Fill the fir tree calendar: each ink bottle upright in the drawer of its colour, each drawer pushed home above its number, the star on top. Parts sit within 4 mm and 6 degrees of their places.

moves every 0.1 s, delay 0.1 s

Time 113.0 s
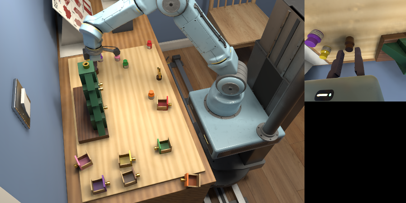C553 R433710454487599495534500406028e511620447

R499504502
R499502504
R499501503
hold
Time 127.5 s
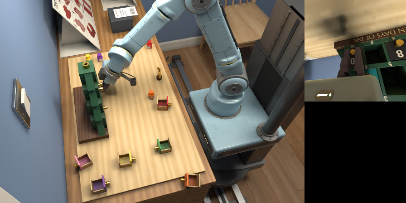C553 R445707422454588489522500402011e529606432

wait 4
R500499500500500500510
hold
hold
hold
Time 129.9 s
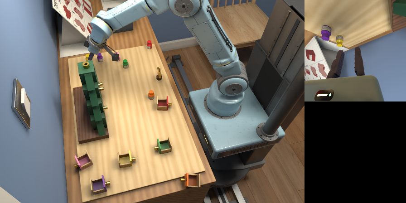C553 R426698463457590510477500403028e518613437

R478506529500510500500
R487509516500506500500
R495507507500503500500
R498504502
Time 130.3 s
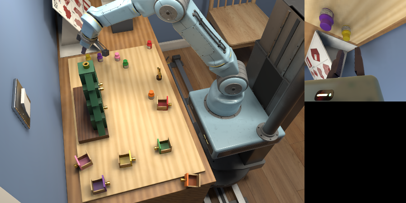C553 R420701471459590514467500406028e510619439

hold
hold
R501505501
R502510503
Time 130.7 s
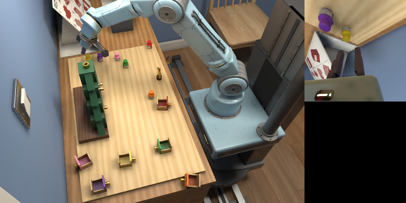C553 R420702472459590514467500406028e510619439

R502517503
R501520502
R500517501
R500510500500500500494
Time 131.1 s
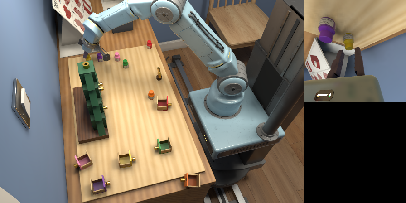C553 R420709473459590514467500406028e508622440

R501505502
R501503503
R501501503
hold
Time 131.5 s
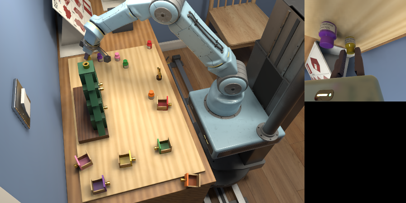C553 R421711474459590514467500406022e507622441

hold
R500500500500500500492
hold
hold
hold
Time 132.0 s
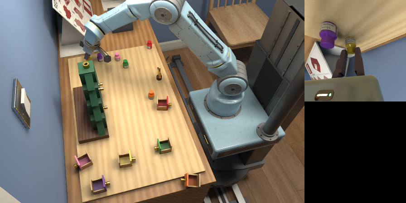C553 R421711474459590514467500406018e507622441

R500498500
R501492499500500500496
R504484496500499501500
R513480485500498501500
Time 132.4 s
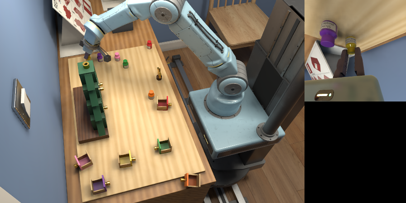C553 R421708473459590514467500406017e509620440

R523481473500497500500
R530485465500496499500
R534490462500496499500
R535493459500495500500
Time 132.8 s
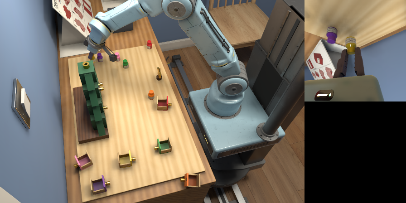C553 R431701461458590512472500404017e522611433

R534496459500494500500
R534497459500494500500
R534498459500494500500
R533498457500494499500
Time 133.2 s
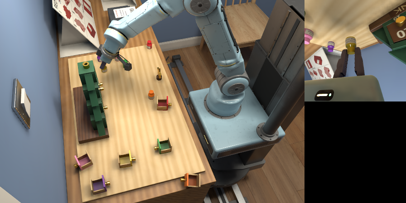C553 R446699443457590509480500402017e536604426

R530497457500494499500
R528497454500493500500
R525497453500493500500
R521498450500493500500
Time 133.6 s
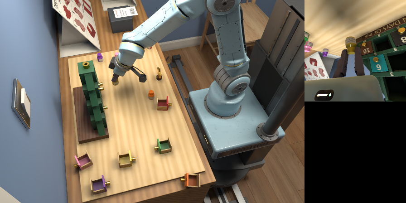C553 R461697421456590504491501400017e547600421

R518498449500493500500
R516497448500493500500
R513497448500493499500
R509497447500493499500
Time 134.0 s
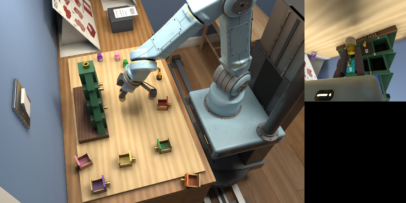C553 R467696401456590501500501400017e552600416

R506497447499493500500
R505497445499493500500
R504497446500494500500
R503498446500495500500
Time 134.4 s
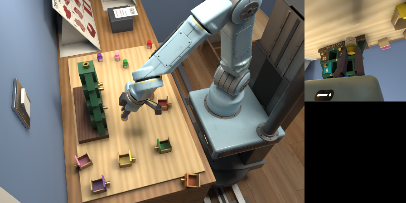C553 R470695377457590496511500401017e551601408

R504498447500495501500
R503499448500496500500
R503500453500497500500
R502503467500497500500
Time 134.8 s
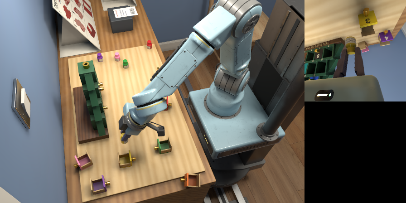C553 R471695354457590493517501401017e549605397

R502503481
R500502492
R500501498
hold
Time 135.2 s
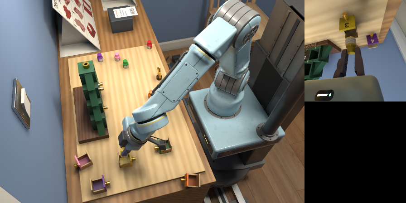C553 R472696347457590492519501402017e549606394

hold
R499508501e500502494
R498518501500499500500
R499526500
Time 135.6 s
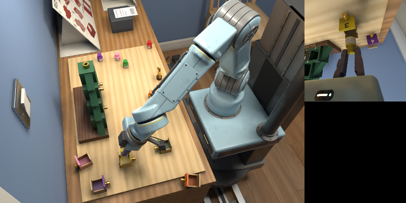C553 R472698347457590492519500402017e548607392

R499528500
R500521500
R500513500
hold
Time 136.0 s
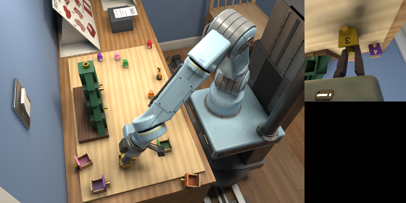C553 R471709347457590492520500402017e545610388

R500502500500500500510
R500501500500500500508
hold
hold
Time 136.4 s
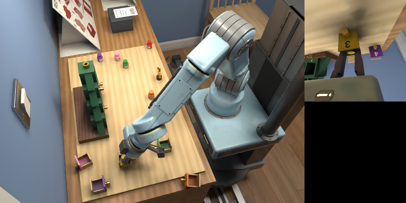C553 R471709347457590492520500402025e545611387

R501499500
R501498499
R501495498
R501491499
